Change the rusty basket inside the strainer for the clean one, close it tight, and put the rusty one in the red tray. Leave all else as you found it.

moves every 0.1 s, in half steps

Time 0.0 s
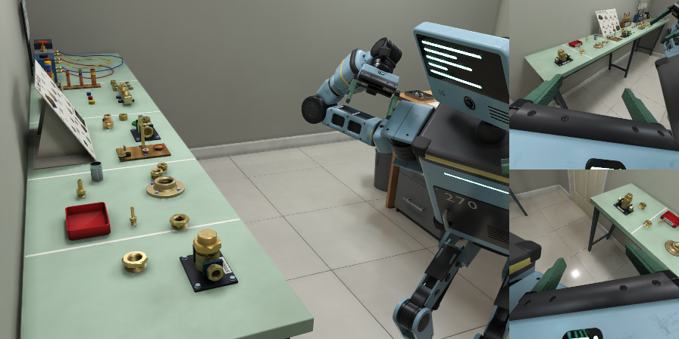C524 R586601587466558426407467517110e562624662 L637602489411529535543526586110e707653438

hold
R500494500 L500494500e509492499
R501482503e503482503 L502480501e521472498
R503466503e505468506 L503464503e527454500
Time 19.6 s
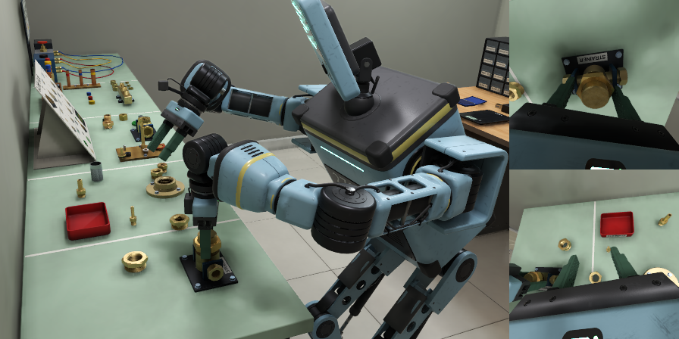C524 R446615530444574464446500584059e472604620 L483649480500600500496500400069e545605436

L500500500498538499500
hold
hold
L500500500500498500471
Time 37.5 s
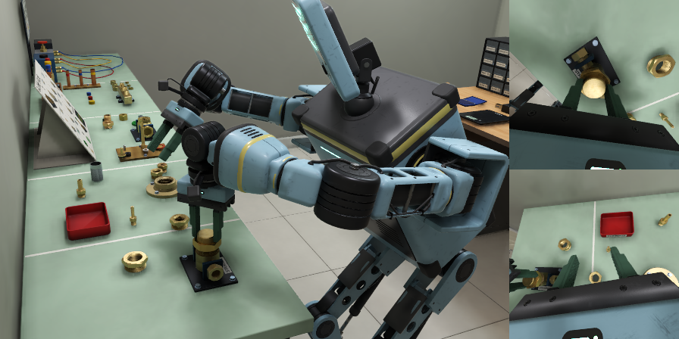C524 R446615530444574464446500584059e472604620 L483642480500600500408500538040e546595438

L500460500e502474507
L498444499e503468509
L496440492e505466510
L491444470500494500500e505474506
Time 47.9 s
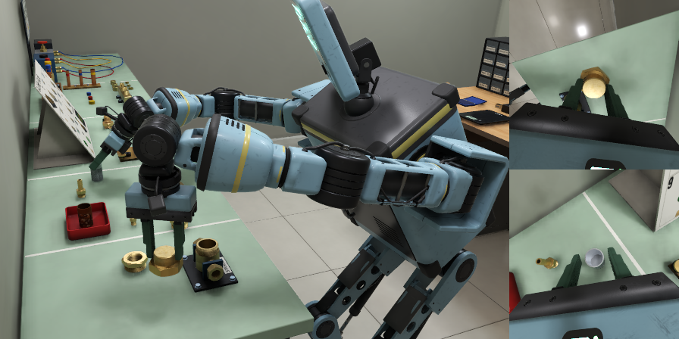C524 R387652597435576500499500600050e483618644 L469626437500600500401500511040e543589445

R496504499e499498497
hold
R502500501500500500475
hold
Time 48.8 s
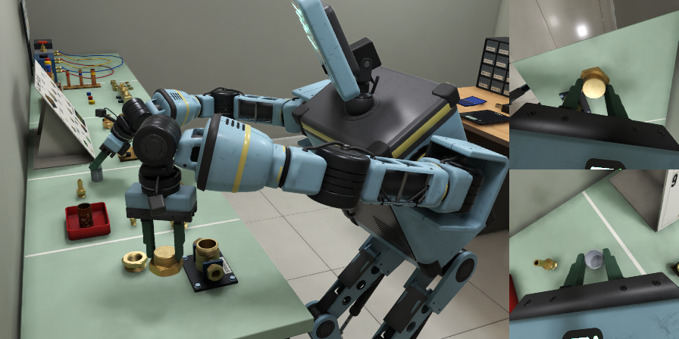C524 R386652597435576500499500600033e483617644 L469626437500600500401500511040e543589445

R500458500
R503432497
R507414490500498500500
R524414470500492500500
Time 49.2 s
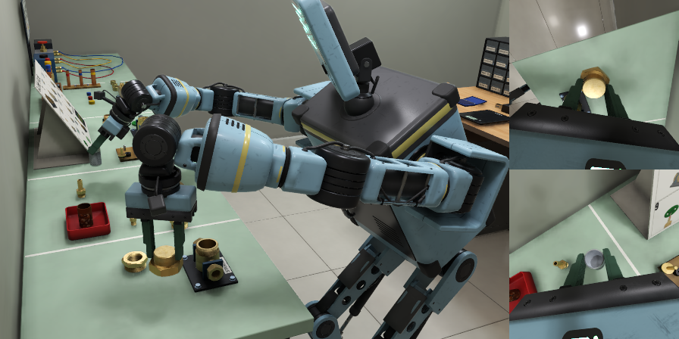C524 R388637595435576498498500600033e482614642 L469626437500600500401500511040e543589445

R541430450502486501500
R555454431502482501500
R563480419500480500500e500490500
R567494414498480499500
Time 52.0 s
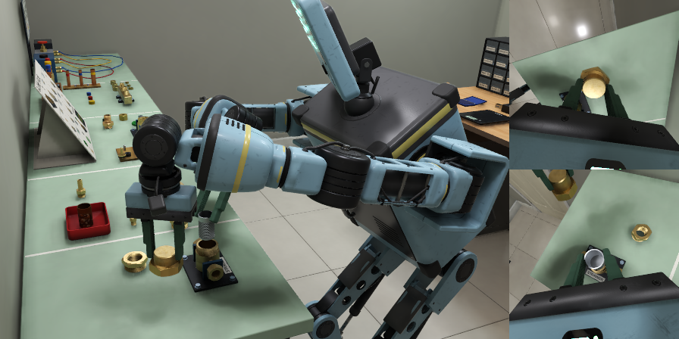C524 R479631479466576445415500553033e471608578 L469626437500600500401500511040e543589445

R500508500
hold
hold
R502516501
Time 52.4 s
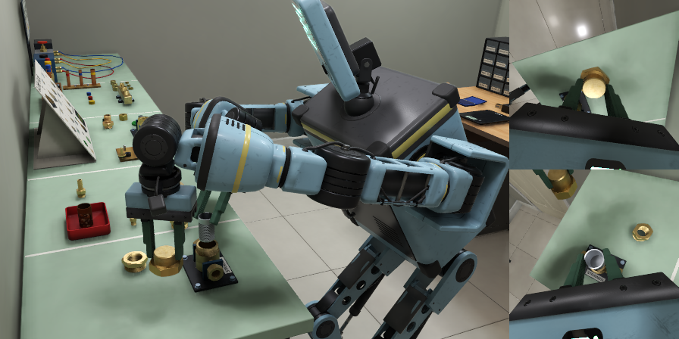C524 R479632479466576445415500553033e471609579 L469626437500600500401500511040e543589445

R501534503
R499544502
R500544500
R500540500
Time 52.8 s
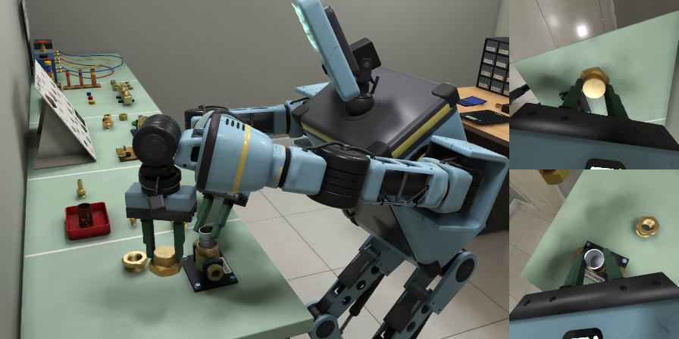C524 R480641479466576445415500553033e471614579 L469626437500600500401500511040e543589445

R500532500
R500518500
hold
hold
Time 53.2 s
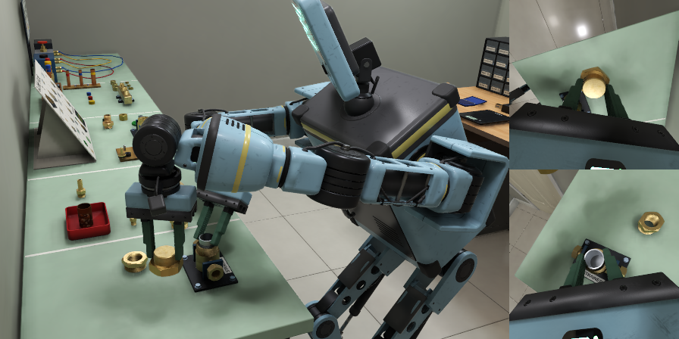C524 R479645479466576445415500553033e471616580 L469626437500600500401500511040e543589445

R500500500500500500515
hold
hold
hold
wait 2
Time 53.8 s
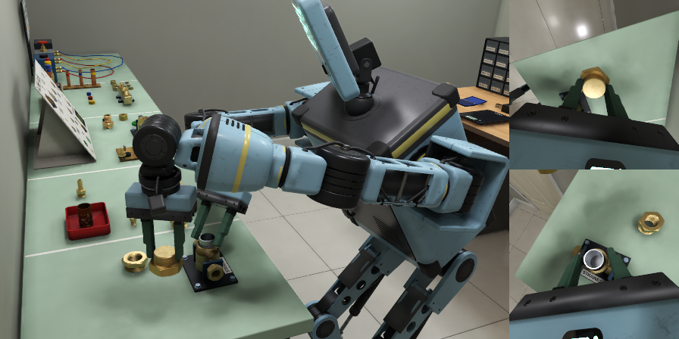C524 R479645479466576445415500553048e471616580 L469626437500600500401500511040e543589445

R504484508
R508466515
R509446526
R504434539500504500512
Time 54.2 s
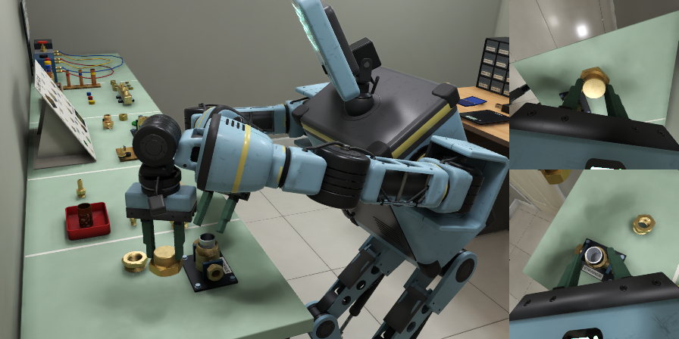C524 R481636483466576445415500553048e470613581 L469626437500600500401500511040e543589445

R483438555500510500500e496458541
R460452567499516502500 L501498503
R445462575499520502500 L505498516499504502500
R438470577500522500500 L511500537500508500500
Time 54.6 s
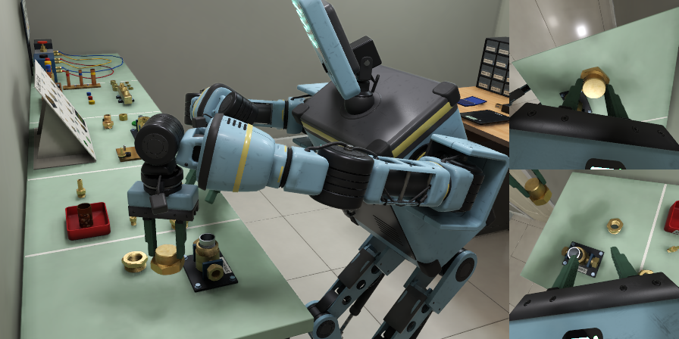C524 R472626498458575449422500563060e469606593 L470626439500600500401500513040e544589443

R439470575500522500500 L519498560500510500500
R438470577499522502500 L525498579500514500500
R439472575499522502500 L530498591502518501500
R439472575500522500500 L533498596503518499500
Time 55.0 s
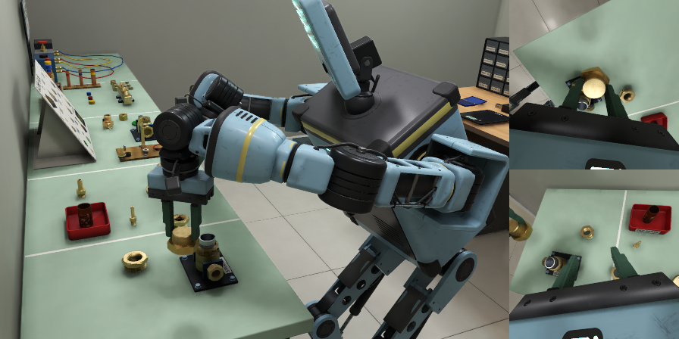C524 R459620515450575456434500575060e470605607 L476626457500600500403500524040e548588439

R442472570500522500500e510484556 L533498596501518498500
R446474565499520502500 L533502596500518500500
R459480550499514502500 L529512587500516500500
R472486535500510500500 L522522570502512501500
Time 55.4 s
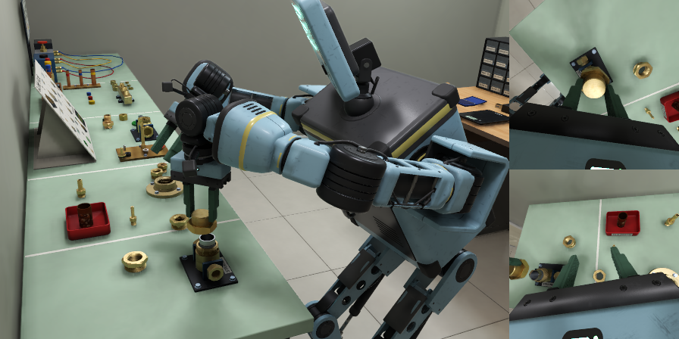C524 R449614528445574462444500583060e472603618 L482628476500600499407500536040e548588439

R486494517 L514534542503508499500
L505536516
L501522504
hold
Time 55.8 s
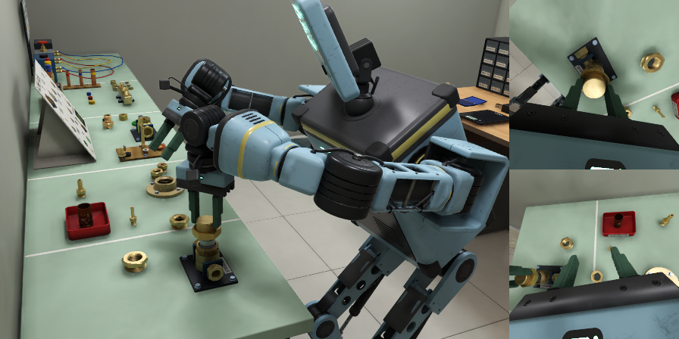C524 R448614529445575463445500583060e472603619 L483634480500600500408500538040e547591439

hold
hold
hold
L501508498
L503518499
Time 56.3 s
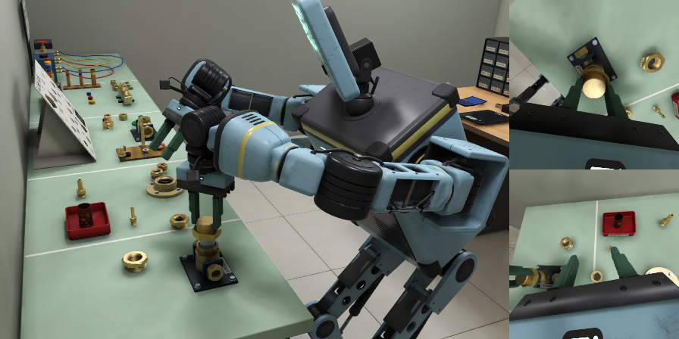C524 R448614529444575463445500583060e472603619 L483635480500600500408500538040e547591439

L503526499
L500528500e501506496
L500528500
L500522500
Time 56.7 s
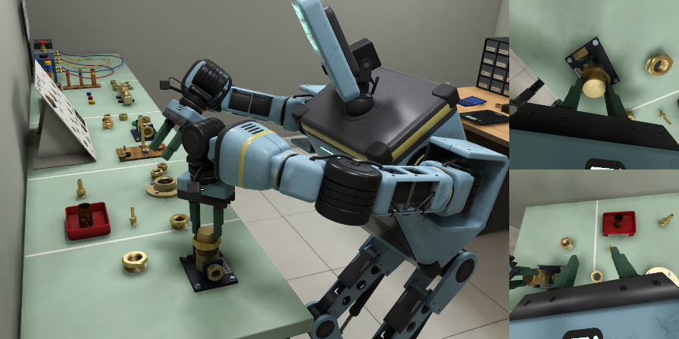C524 R448614529445575463445500583060e472603619 L484641480500600500408500538040e547593438

L500514500
hold
hold
L500502500500502500529
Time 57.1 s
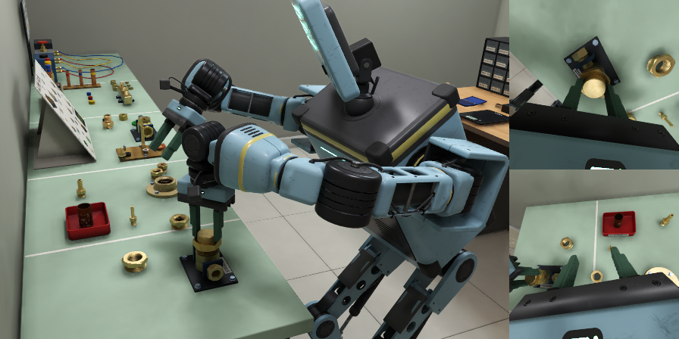C524 R448614529444575463445500583060e472603619 L483642480500600500408500538040e547594438

hold
hold
hold
hold
hold
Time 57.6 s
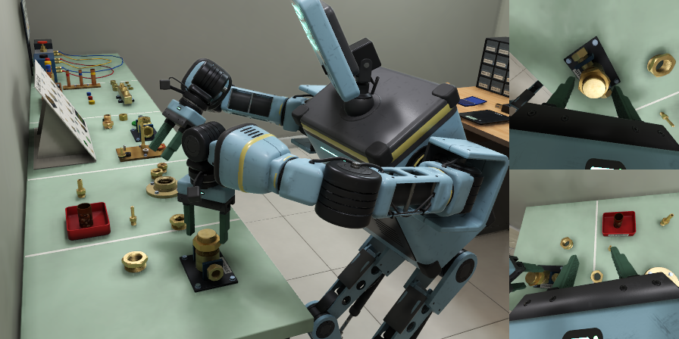C524 R448614529445575463445500583060e472603619 L483642480500600501408500539069e547594438

L500506500
L500518500498502499500
L501526498498504499500
L500526500500504500500
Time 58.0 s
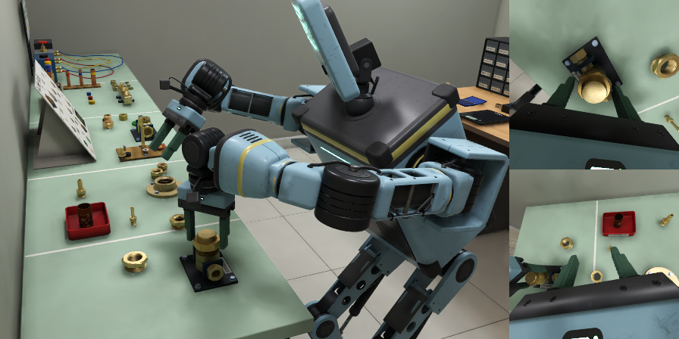C524 R448614529445575463445500583060e472603619 L484646480500600500409501541069e546596437

L498518499502504501500
hold
hold
hold
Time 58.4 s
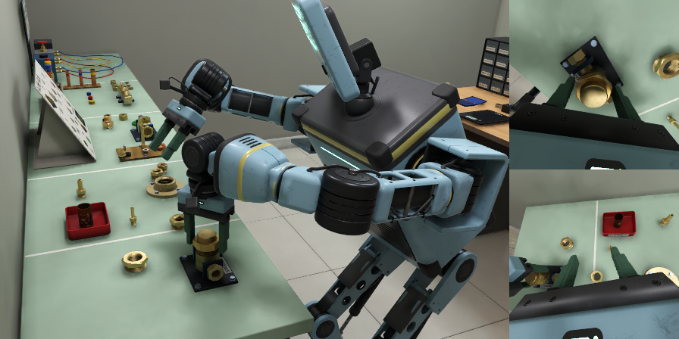C524 R448614529445575463445500583060e472603619 L483648480500600500409500542069e546597437

L500500500500500500471
hold
hold
hold
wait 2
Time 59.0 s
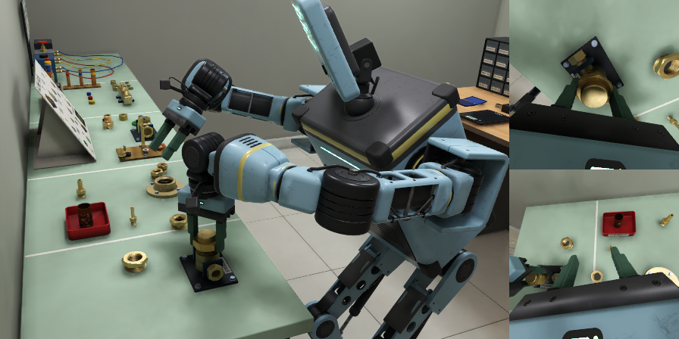C524 R448614529444575463445500583060e472603619 L484648480501600500409500542054e546597437

L500500500499514502500
L500500500500530500500
L499502502500548500500
L499502502500564500500
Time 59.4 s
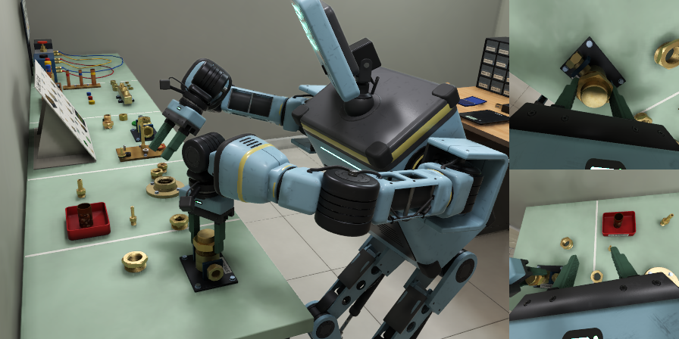C524 R448614529444575463445500583060e472603619 L483648480500600500420500560054e546598437

L499502502500584500500
L500502500500598500500
L500502500499606497500
L500502500499608497500
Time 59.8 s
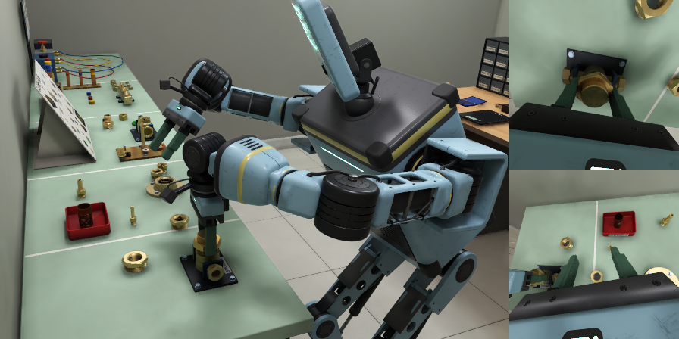C524 R448614529444575463445500583060e472603619 L483648480500600500477500597054e546600436

L500502500499608497500
L500502500498608499500
L500502500498606499500
L500502500498608499500
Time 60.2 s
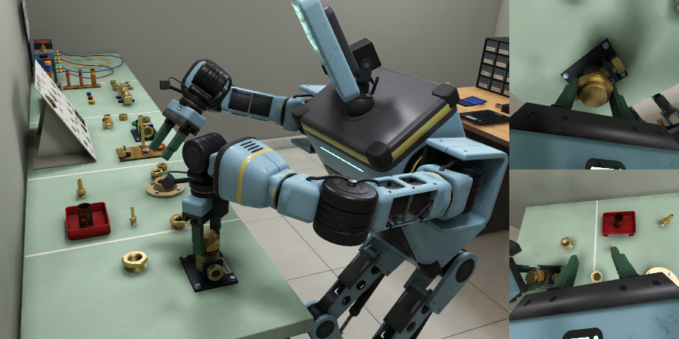C524 R448614529444575463445500583060e472603619 L483648480500600501554500584054e546602436

L500502500498608499500
L500502500498608499500
L500502500498610499500e497498503
L500502500498608499500
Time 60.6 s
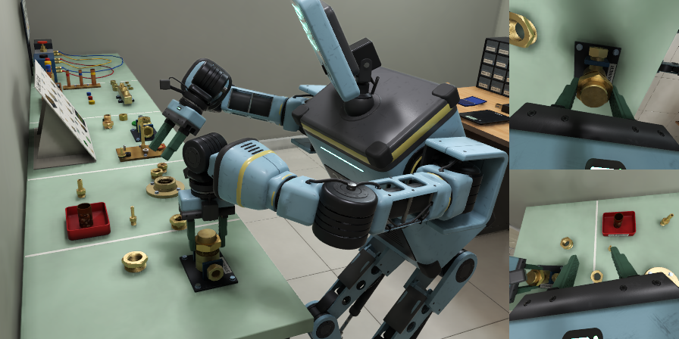C524 R448614529444575463445500583060e472603619 L483648480500600501598500518054e546603436

L500502500498606499500
L498502499498608499500
L498502499498608499500
L498502499499606497500
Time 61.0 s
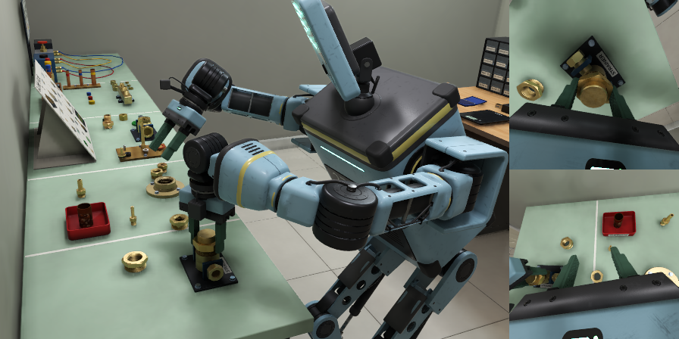C524 R448614529444575463445500583060e472603619 L484648480499600501581501442054e546604436

L498502499499606497500
L498502499499608497500
L498502499496610499500
L497502501496600499500
